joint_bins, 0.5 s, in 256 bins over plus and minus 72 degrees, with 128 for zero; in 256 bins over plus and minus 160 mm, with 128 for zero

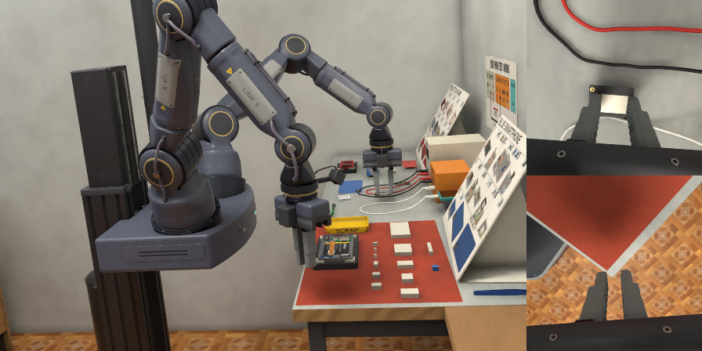R joints 12 19 -13 121 -25 35 -48, 350 -343 870, 0 0 -100, 70 -71 0, 14. L joints 31 47 19 86 -44 52 -82, 512 359 814, 0 0 -100, 100 -4 0, 27. Torso joints 507. Base. Camera 486 -1441 1286, -18 96 -22, 98 16 -10

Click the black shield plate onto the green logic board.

128 128 128 128 128 128 128 31 120 118 134 142 126 131 122 57 128 128 128 128
